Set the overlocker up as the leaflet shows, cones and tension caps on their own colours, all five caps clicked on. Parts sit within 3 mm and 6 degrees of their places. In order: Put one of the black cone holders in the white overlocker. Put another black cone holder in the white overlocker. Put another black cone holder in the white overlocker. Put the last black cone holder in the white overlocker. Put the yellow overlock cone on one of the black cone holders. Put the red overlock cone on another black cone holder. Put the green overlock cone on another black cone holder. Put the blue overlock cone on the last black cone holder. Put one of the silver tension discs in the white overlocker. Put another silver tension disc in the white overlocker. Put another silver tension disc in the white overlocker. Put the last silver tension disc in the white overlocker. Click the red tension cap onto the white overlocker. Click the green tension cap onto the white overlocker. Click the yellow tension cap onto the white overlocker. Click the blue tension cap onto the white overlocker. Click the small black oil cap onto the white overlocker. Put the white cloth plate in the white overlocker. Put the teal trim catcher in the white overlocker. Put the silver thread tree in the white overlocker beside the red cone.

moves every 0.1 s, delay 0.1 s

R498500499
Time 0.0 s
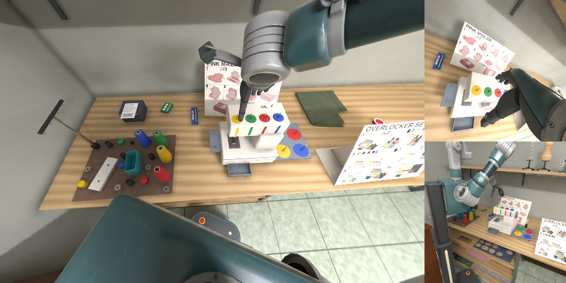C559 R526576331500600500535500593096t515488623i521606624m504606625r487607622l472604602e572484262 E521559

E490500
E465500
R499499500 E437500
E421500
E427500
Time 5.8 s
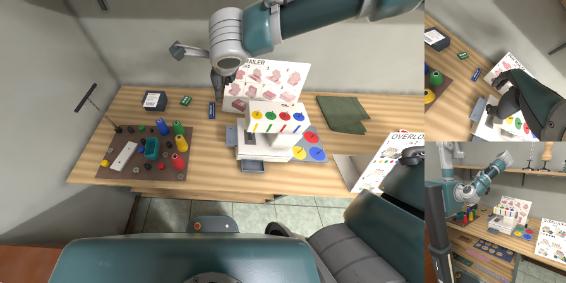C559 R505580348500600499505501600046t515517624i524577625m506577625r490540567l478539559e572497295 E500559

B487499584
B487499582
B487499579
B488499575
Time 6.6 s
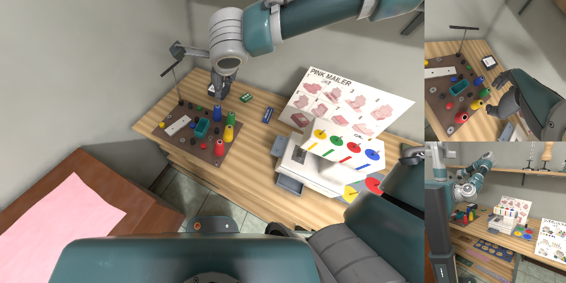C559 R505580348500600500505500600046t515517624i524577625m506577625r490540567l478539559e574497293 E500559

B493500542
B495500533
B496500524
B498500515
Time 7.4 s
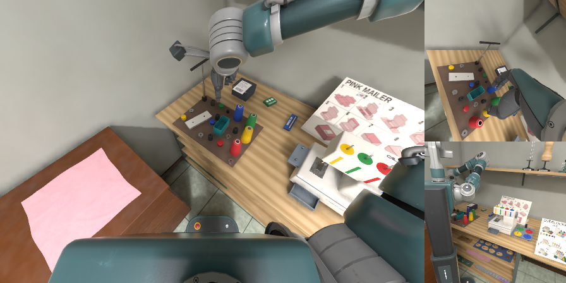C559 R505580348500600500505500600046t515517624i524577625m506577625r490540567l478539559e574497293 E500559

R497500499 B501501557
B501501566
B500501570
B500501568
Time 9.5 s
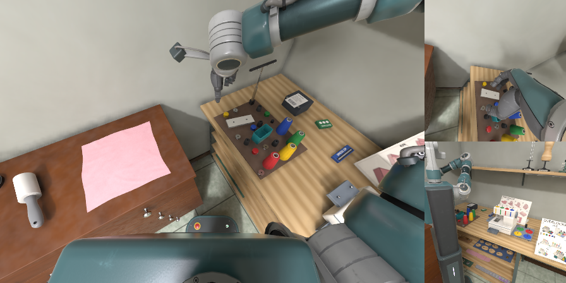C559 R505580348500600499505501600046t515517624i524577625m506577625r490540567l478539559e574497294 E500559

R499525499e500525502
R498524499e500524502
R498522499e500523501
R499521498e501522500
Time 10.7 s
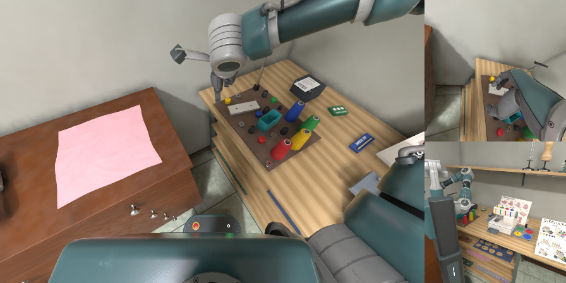C559 R505581348500600499505500600046t515517624i524577625m506577625r490540567l478539559e574499294 E500559

hold
hold
hold
hold
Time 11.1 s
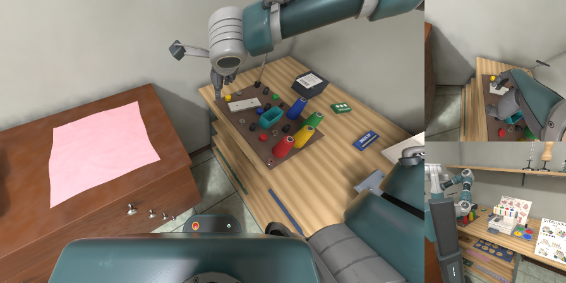C559 R505579348500600500505500600046t515517624i524577625m506577625r490540567l478539559e574497293 E500559

hold
R507502505500501500500
R516504512500502500500e515515504
R527507521500504500500e523523505
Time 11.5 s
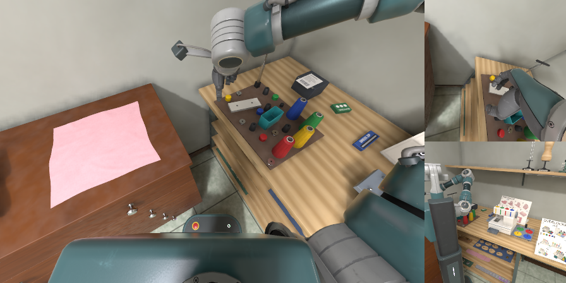C559 R506580349500600500505500600046t515517624i524577625m506577625r490540567l478539559e575497293 E500559

R534509527500505500500e527529505
R538510530500506500500e527530503
R540509532501506500500e523526501
R540508532501506500500e522528501
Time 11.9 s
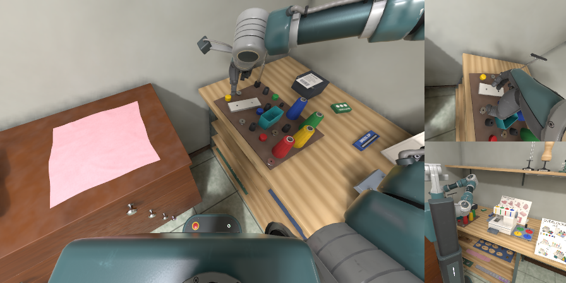C559 R520584360500600499512501599046t515517624i524577625m506577625r490540567l478539559e585508295 E500559

R541508531501505500500e519526501
R542509532500505499500e514520500
R542507532500504500500e509514500
R541507531501504500500
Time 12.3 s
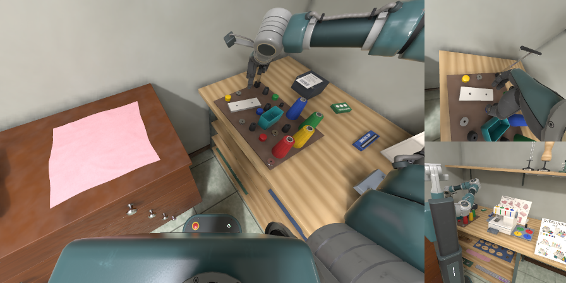C559 R539588375500600499520501598046t515517624i524577625m506577625r490540567l478539559e592517295 E500559

R541507531501503500500e508520503
R540508532501503499500e506524506
R540509533e501521508
R535512532501502500500
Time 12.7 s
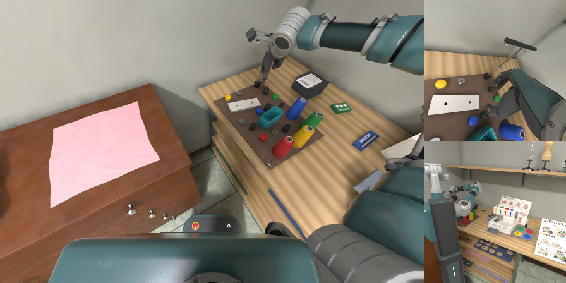C559 R555591387500600499524501597046t515517624i524577625m506577625r490540567l478539559e596525296 E500559

R529514530
R522517526500501500500
R517519522
R510519517
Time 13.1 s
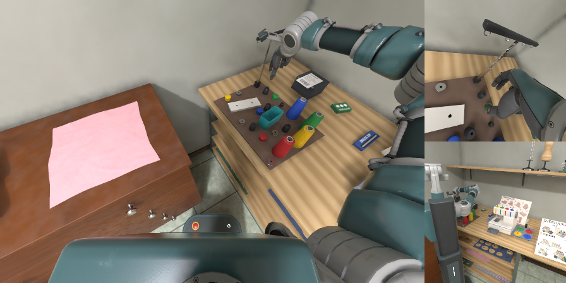C559 R569598401500600499526501597046t515517624i524577625m506577625r490540567l478539559e593532300 E500559

R506518512
R501514506
R500511502
hold
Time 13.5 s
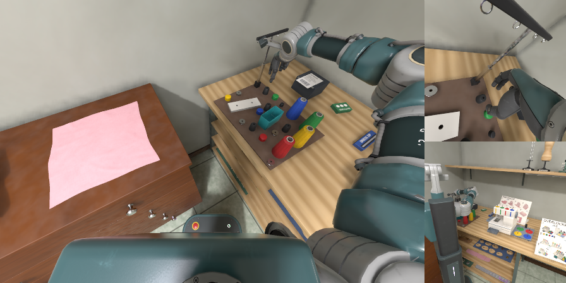C559 R572605406500600499526501597046t515517624i524577625m506577625r490540567l478539559e589538304 E500559

R499501499
hold
hold
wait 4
R500511500t500505500i500496500m500496500
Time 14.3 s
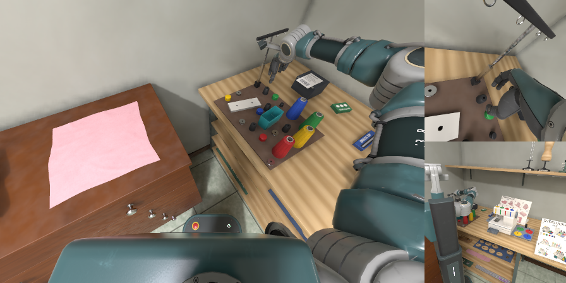C559 R572606406500600499526501597046t515517624i524577625m506577625r490540567l478539559e589539305 E500559

R501524502e494512505
R502532503501501500500i500496500m500496500e492514507
R501530503t500503500i500496500m500496500
R500528500t500503500i500496500m500496500
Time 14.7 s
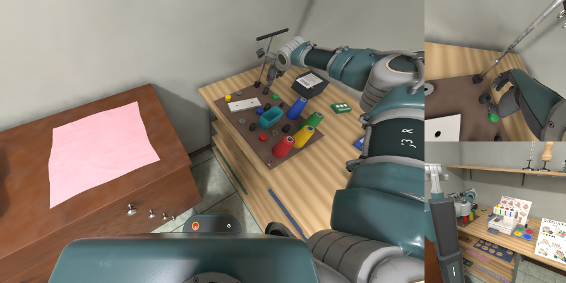C559 R573616408500600500527500596037t515521624i524573625m506573625r490540567l478539559e587542306 E500559

R500524499t500503500i500496500m500496500
R500518499t500503500i500496500m500496500
R499512498t500503500i500496500m500496500
Rt500503500i500496500m500496500
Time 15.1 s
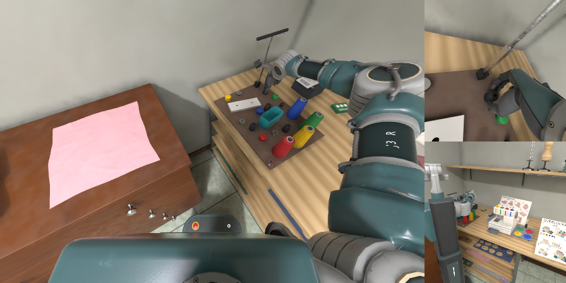C559 R573626408500600500527500596028t515524624i524568625m506568625r490540567l478539559e586548308 E500559

R499501498t500503500i500496500m500496500
Rt500504500i500496500m500496500
Rt499499500i500496500m500496500
Rt500502500i499500500m500499500r500500499
Rt500507498i499498499m500498499r500500498l501500499
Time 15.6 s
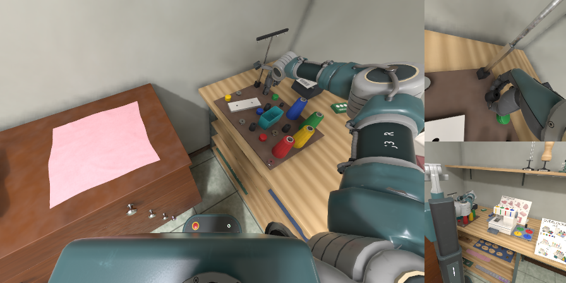C559 R573626408500600500527500596023t515526624i524563625m506563625r490540567l478539559e586549308 E500559

Rt501514497i499497499m500497498r500500497l501501497
Rt501514497i500495499m500495498r500500497
Ri500494499m499494498r500500497l501500497
Ri499493498m499493498r500500497l500500498
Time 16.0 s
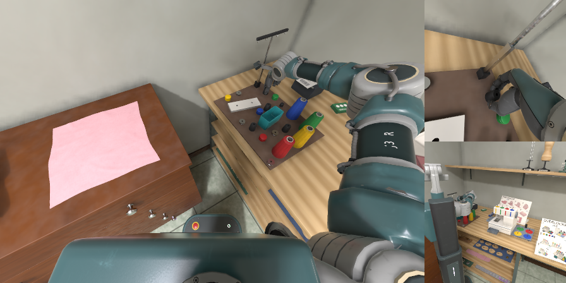C559 R573626408500600500527500596021t515528624i523564625m506564625r490540564l479539557e586549308 E500559

R499498498r500500497l500500498
R500489497r500500497l500500498
R501477494
R505464487r500501497l500501498
